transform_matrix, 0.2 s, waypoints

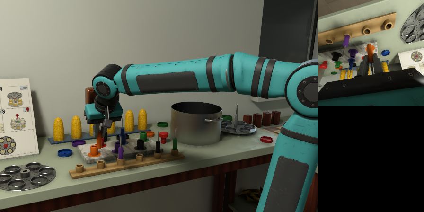R 550 236 128, 50 -3 -87, 5 100 0, 15. Camera -492 639 505, 83 -50 -24, -51 -86 3
matrix: -0.864 0.051 0.500 0.550 0.044 0.999 -0.026 0.236 -0.501 0.000 -0.866 0.128; gripper: 0.015

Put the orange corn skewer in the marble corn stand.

matrix: -0.865 0.051 0.499 0.613 0.044 0.999 -0.026 0.227 -0.499 -0.001 -0.866 0.127; gripper: 0.009
